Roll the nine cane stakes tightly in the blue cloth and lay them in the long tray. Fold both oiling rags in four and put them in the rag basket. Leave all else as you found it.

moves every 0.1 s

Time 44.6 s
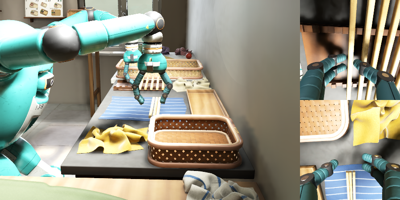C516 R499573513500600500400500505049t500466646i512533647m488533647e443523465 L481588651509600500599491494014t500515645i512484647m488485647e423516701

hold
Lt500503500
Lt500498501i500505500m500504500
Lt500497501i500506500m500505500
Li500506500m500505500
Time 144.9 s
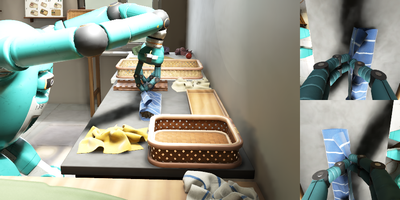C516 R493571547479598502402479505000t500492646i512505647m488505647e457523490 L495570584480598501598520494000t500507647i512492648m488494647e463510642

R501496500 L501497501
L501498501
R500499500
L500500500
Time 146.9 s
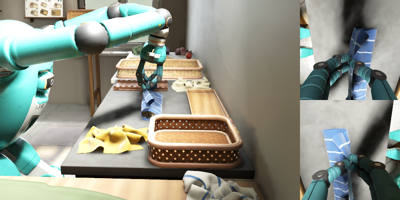C516 R495570546478598502403478505000t500492646i512505647m488505647e457522491 L497570583478598501597522494000t500507647i512492648m488494647e463510640

R510502499500500502500 L510502500500500502500
R510503500500500502500 L510502500500500502500
R509503499500500502500 L510503500500500502500
R509503499500500502500 L509504500500500502500
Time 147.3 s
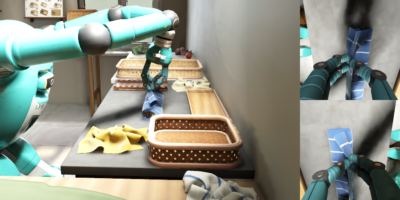C516 R499571546475597502403475505000t500492646i512505647m488505647e459524496 L502571583475597501597525494000t500507647i512492648m488494647e465513635

R509504499499500502500 L509504500501499502500
R509505499499501502500 L508505500501500502500
R508505499500500502500 L508506500500500502500
R508506499 L508507500
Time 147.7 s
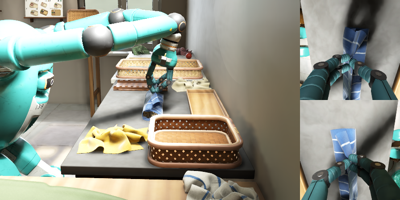C516 R503573546471596502404471505000t500492646i512505647m488505647e460525501 L505573583471596502596529494000t500507647i512492648m488494647e466517630

R508507500500500501500 L508507500500500501500
R507507500500500502500 L508507500500500501500
R507507500500500502500 L507507500500500502500
R507507499 L507507501
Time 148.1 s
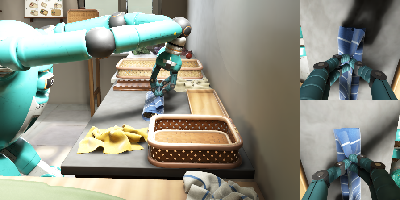C516 R506576546469595502405469505000t500492646i512505647m488505647e461527506 L508575583470595501595530494000t500507647i512492648m488494647e466521625

R507507499500500501500 L507507500501500501500
R506507499500500501500 L506507500501500501500
R505508499500500501500 L505508500500500501500
R504508500 L504509501500500501500
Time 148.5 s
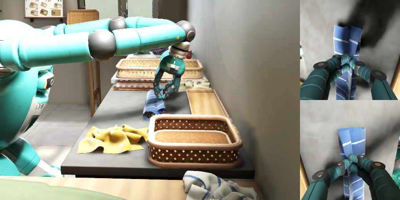C516 R509580546467594502406467505000t500492646i512505647m488505647e462529510 L511579583467594502594533494000t500507647i512492648m488494647e466525620

R504508500 L504509501
R504508499500500501500 L504508500
R504508499 L504508500
R504508500 L503508500500500501500
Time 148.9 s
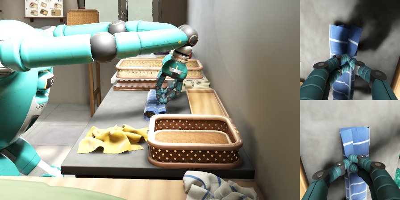C516 R510583545466594502406466505000t500492646i512505647m488505647e462532514 L513583583467594502594533494000t500507647i512492648m488494647e466528616

R503507500 L503507500
R502506499 L502507500
R502506499 L501506501
R501506500 L501505501
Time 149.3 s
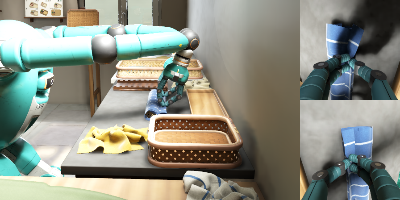C516 R512586545466594502406466505000t500492646i512505647m488505647e462533516 L514586583466594502594534494000t500507647i512492648m488494647e466532612

R501504500 L501504500
R501503500 L501503500
L501502501
hold
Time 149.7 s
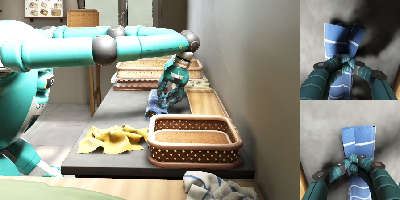C516 R512588546466594502406466505000t500492646i512505647m488505647e462534516 L514587583466594502594534494000t500507647i512492648m488494647e465533611

hold
hold
R500499499
R500498499
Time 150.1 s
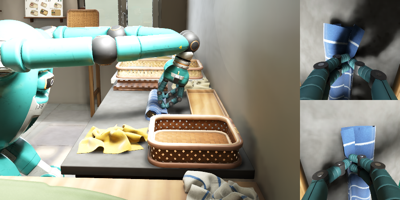C516 R512588546466594502406466505000t500492646i512505647m488505647e462534516 L514587583466594502594534494000t500507647i512492648m488494647e465533610

R500497499500501499500t500514493i500491495m500491495
R500496500499501498500t500505497i500498498m500498498
R500496500500500498500t500494499i500507500m500507500
R500496499500500498500t500497499i500504500m500504500
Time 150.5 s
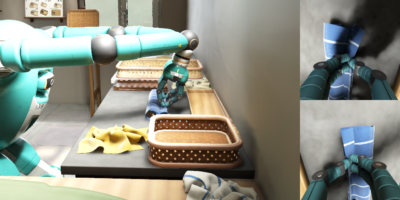C516 R512586546468595502405468505000t500492646i512507646m488507646e462533514 L514587583466594502594534494000t500507647i512492648m488494647e465533610

R500495499500500497500t500490500i500511500m500511500
R499495501500500497500t500495500i500505500m500505500
R497495501500500497500t500492500i500508500m500508500e499491488
R496495501500500496500t500496500i500504500m500504500e498490484
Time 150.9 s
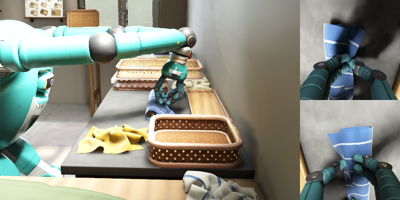C516 R511584546472596502404472505014t500484645i512515646m488515646e462531509 L514587583466594502594534494000t500507647i512492648m488494647e465533610

R496494500500500495500t500493500i500507500m500507500e498495482
R495495500500500495500t500496500i500504500m500504500e498495483
R495495500500500495500t500494500i500507500m500507500e498493485
R495494500500500495500i500504500e497494485
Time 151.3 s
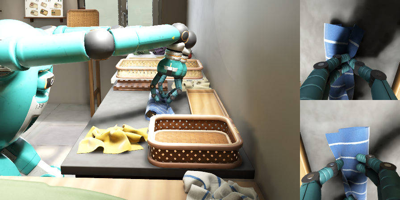C516 R509582546480598501402480505026t500477645i512521646m488521646e460527501 L514587583466594502594534494000t500507647i512492648m488494647e465533610

R495496500500500496500t500494500i500507500m500507500
R495496500500500496500t500496500i500504500m500504500
R495496500500500496500t500494500i500506500m500506500
R494498500500500496500m500504500
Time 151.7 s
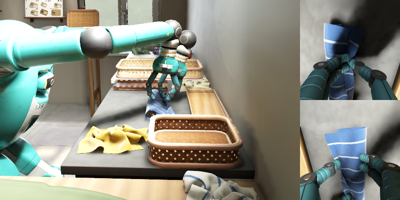C516 R508580546486599501401486506037t500472645i512527646m488527646e459526496 L514587583466594502594534494000t500507647i512492648m488494647e465533611

R494500500500500496500t500494500i500506500m500506500
R495501500500500497500t500496500i500504500m500504500
R495501500500500497500t500495500i500505500m500505500
R494501501500500497500i500504500m500504500
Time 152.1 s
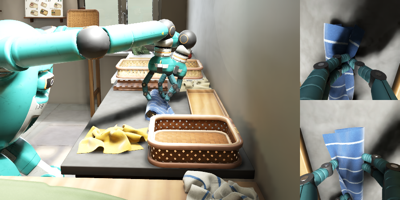C516 R505580546492600501400492506050t500466645i512533646m488533646e458525492 L514587583466594502594534494000t500507647i512492648m488494647e465533611

R494501501500500497500t500495500i500505500m500505500
R495501500499500496500i500504500m500504500
R495501500499500496500t500495500i500505500m500505500
R495501500500500497500i500504500
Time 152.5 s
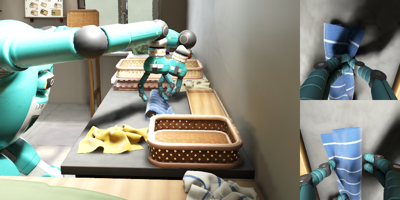C516 R503580546497600500400497505058t500462645i512537646m488537646e456525488 L514587583466594502594534494000t500507647i512492648m488494647e465533611

R497501499t500497500m500503500
R498501500500500499500i500502500m500502500
hold
hold
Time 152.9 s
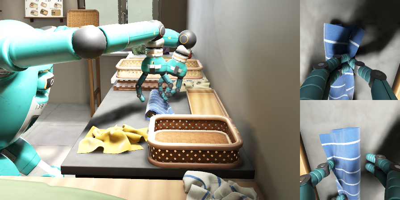C516 R501581546500600500400500506065t500458645i512540646m488540646e456525487 L514587583466594502594534494000t500507647i512492648m488494647e465533611

hold
R502500500t500501500i500499500m500499500
R504499500500500501500t500503500i500497500m500497500
R507499500500500502500t500505500i500496500m500496500
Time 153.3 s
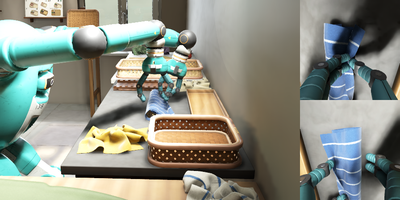C516 R502581546499600500400499506064t500459645i512540646m488540646e456525488 L514587583466594502594534494000t500507647i512492648m488494647e465533611

R510499500500500503500t500503500
R512499500500500503500t500503500
R513499500500500503500t500508499i500493499m500493499
R513499500500500503500t500505500i500495500m500495500
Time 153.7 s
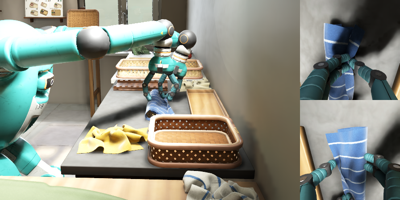C516 R507580546495600500400495506055t500464645i512536646m488536646e458526493 L514587583466594502594534494000t500507647i512492648m488494647e465533611

R512499501500500503500t500502500i500498500m500498500
R512501501500500503500t500507499i500495500m500495500
R512503500500500502500t500504500m500496500
R512505500500500502500t500504500m500496500
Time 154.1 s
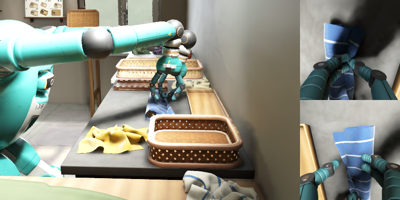C516 R513581546490600501401490506042t500471645i512530646m488530646e460527499 L514587583466594502594534494000t500507647i512492648m488494647e465533611

R512506500500500502500t500503501i500496501m500496501
R511507500500500502500t500503501i500496501m500496501
R509508500500500502500t500503500i500496500m500495500
R506509500t500504499m500497499
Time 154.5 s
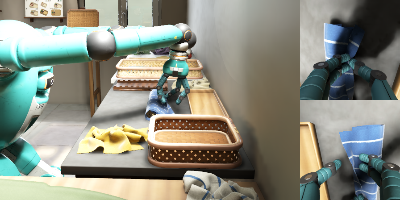C516 R517584546486599501401486506035t500474646i512526647m488526647e461529507 L514587583466594502594534494000t500507647i512492648m488494647e465533611

R503509500t500509497i500493498m500493498
R502509499500500500500t500502500i500498500m500498500
R501508500t500504499i500496499m500496499
R500508500t500498501i500500501m500501500
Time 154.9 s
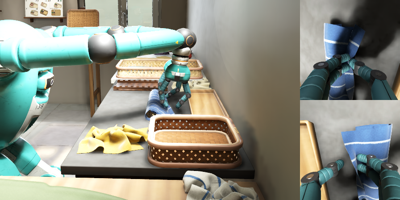C516 R518587546486599501401486506026t500479644i512522646m488522646e462532508 L514587583466594502594534494000t500507647i512492648m488494647e465533611

R500507500t500498501i500501501m500501501
R499505500t500501500i500499500m500499500
R498503500t500501501i500497500m500499501
R498501500t500502500m500498500
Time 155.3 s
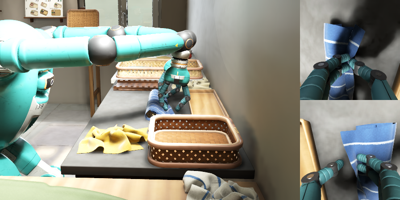C516 R518590546486599501401486506026t500479645i512522646m488522646e462533507 L514587583466594502594534494000t500507647i512492648m488494647e465533611

R498500500t500506499i500494499m500495499
R498500500t500501500i500499500m500499500
R498500500t500504499i500497499m500497499e499496497
R498500501t500501501i500498501m500498501
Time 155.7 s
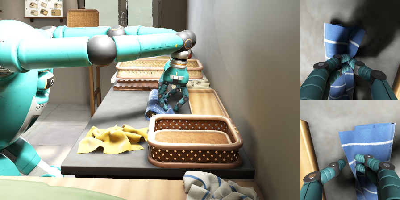C516 R517590546486599501401486506019t500482645i512518646m488519646e462532506 L514587583466594502594534494000t500507647i512492648m488494647e465533611

R498500500t500503501i500497501m500497501
R498501500t500503501i500497501m500497501
R498500500t500504500i500495500m500495500
R497500500t500504500i500495500m500494500
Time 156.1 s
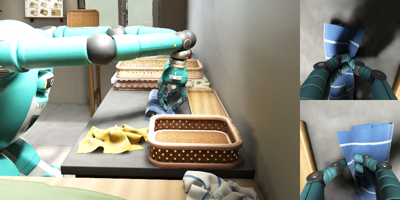C516 R516590546486599501401486506012t500486645i512514647m488515647e461532505 L514587583466594502594534494000t500507647i512492648m488494647e465533611

Rt500504499i500497499m500497499
R498500500t500510496i500492497m500492497
Rt500516493i500487495m500488495
R499500500t500515493i500488495m500488495
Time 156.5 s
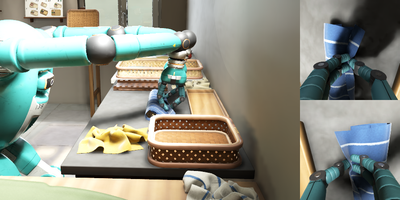C516 R515590546486599501401486506000t500493643i512508645m488509645e461532504 L514587583466594502594534494000t500507647i512492648m488494647e465533611

R499500500
Ri500491496
hold
hold
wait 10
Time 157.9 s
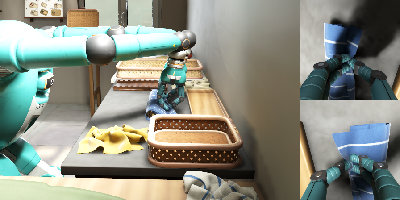C516 R515590546486599501401486506000t500494643i512507645m488508645e461532503 L514587583466594502594534494000t500507647i512492648m488494647e465533611

hold
R501499500500500499500 L501499500500500499500
R502498500 L502498500500500497500
R503496500500500498500 L502498500500500496500
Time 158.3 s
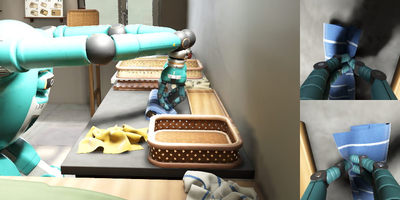C516 R515589546487599501401487506000t500494643i512507645m488508645e461532503 L515586583469595502595531494000t500507647i512492648m488494647e466531613

R504496500500500498500 L503498500500500496500
R504496499500500498500 L503498500500500496500
R504497500500500498500 L503498500500500496500
R504496500500500498500 L503498500499500496500
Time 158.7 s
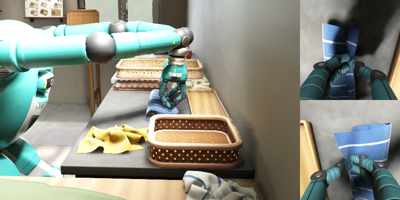C516 R517588546491600501401490506000t500494643i512507645m488508645e461531503 L516586583474597502596526494000t500507647i512492648m488494647e467528618

R504496500500500498500 L503497500499500495500
R504496499500500497500 L503497500500500495500
R503497499 L503498500500499496500
R503498500500500498500 L503499499500500496500
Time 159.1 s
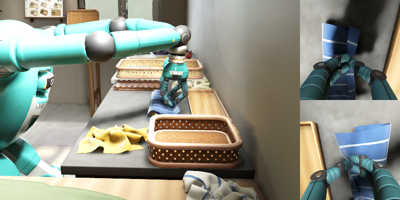C516 R519586546494600501400494506000t500494643i512507645m488508645e461530503 L518585582481598501598519495000t500507647i512492648m488494647e467525623

R504498500500500498500 L503499500500500495500
R504498500500500498500 L503498500499500495500
R503498500500500498500 L503498500499500495500
R503498500500500497500 L504498500500500495500e499492505
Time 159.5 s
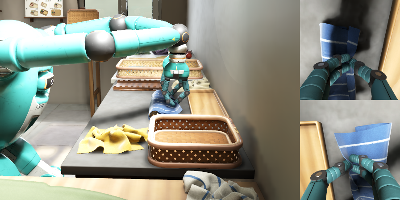C516 R520585546497600501400497506000t500494643i512507645m488508645e461529503 L519584582489599501599511494000t500506647i512492647m488494647e467522627

R504498499 L503499500500500495500e499492505
R503498499499500498500e500497501 L503499500500500496500e499494504
R502499500 L502499500500500497500
R502498500500500499500 L502498500
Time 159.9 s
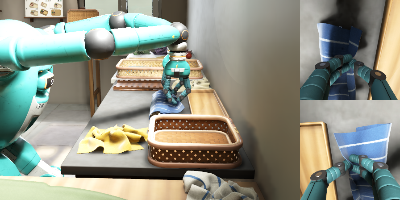C516 R522584546500600500400500505000t500494643i512507645m488508645e461528503 L520583582494600501600506494000t500506647i512497646m488493647e466519629

L500503501500500499500t500480489
L501500500
hold
hold
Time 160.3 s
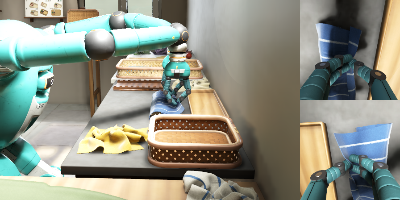C516 R522585546500600500400500506000t500494643i512507645m488508645e461528503 L521584582495600500600505494000t500506647i512497646m488493647e466519629

hold
hold
hold
R499497500 L499498500
R498495500 L498496500
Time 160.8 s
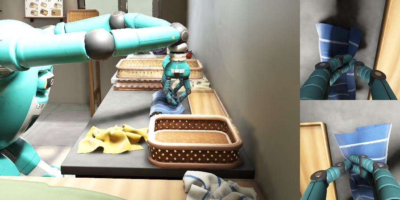C516 R522584546500600500400500506000t500494643i512507645m488508645e461528503 L521583582495600500600505494000t500506647i512497646m488493647e466519629

R497491500 L497493500
R496488500 L496491500500500499500
R494485501 L496489501
R493485501 L495488501500500499500
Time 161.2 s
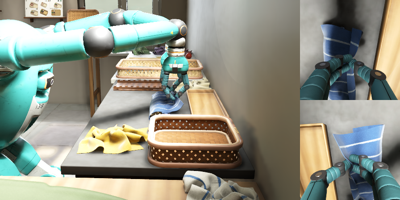C516 R520580546500600500400500506000t500494643i512507645m488508645e460526501 L519580582496600500600504494000t500506647i512497646m488493647e466516631

R493486500 L494488500
R492487500 L493489500500500499500
R490487500 L491489500500500498500
R489487500 L490489501500500498500
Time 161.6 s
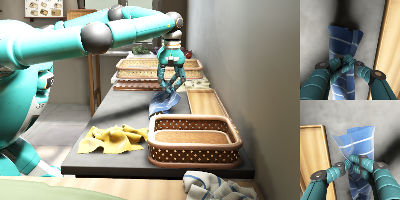C516 R516573546500600500400500505000t500494643i512507645m488508645e459523499 L516575583498600500600502494000t500506647i512497646m488493647e464512635

R488488500 L490490501500500499500
R488490501 L490490500500500499500
R488492501 L490493500
R488492501e496491493 L490494501
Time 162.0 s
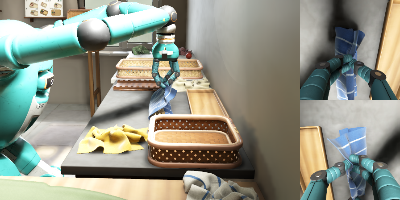C516 R511569546500600500400500506000t500494643i512507645m488508645e458520495 L511571583500600500600500494000t500506647i512497646m488493647e463508638

R488493500e496493492 L490495501
R489494500e497496493 L490495500
R492496500 L493497500
R495496500 L496498500
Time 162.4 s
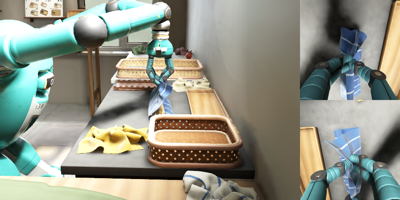C516 R506566546500600500400500506000t500494643i512507645m488508645e456518492 L507569583500600500600500494000t500506647i512497646m488493647e461506641

R497499500 L498499500
hold
hold
hold
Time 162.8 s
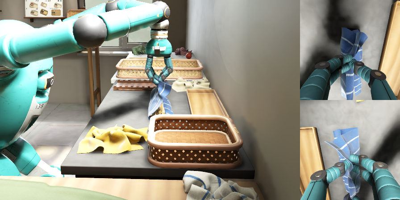C516 R506566546500600500400500506000t500494643i512507645m488508645e456518492 L507568583500600500600500494000t500506647i512497646m488493647e461506641

hold
hold
hold
R500499500 L500499500
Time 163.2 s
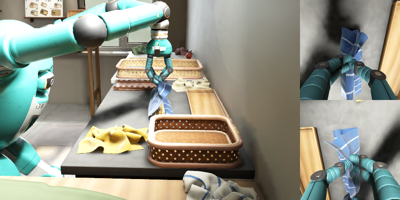C516 R506566546500600500400500506000t500494643i512507645m488508645e456518492 L507568583500600500600500494000t500506647i512497646m488493647e461506641

R500498500 L500498500
R500496500 L500497500
R501496500 L500497500
R501496500 L501496500
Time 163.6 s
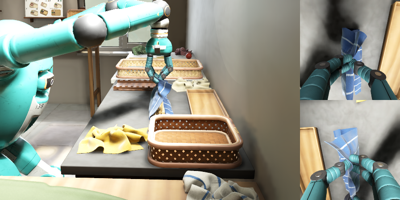C516 R506565546500600500400500506000t500494643i512507645m488508645e456517492 L507567583500600500600500494000t500506647i512497646m488493647e461505641

R500497500 L501496501
R500497500 L500497501
R500496500 L500497500
R500496500 L501497500
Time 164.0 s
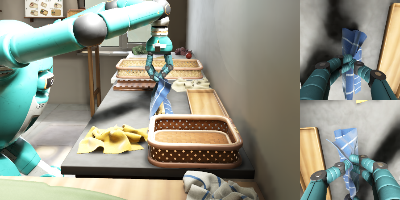C516 R506563547500600500400500506000t500494643i512507645m488508645e456517492 L507566583500600500600500494000t500506647i512497646m488493647e461505641

R500496500 L501496500
R501496500 L501496500
R501496500 L500497500
R500497499 L500498500
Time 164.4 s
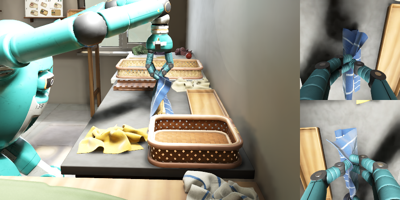C516 R506561547500600500400500505000t500494643i512507645m488508645e456516493 L507564583500600500600500494000t500506647i512497646m488493647e461504640

R500498499 L500498500
L500498500
hold
R500500500
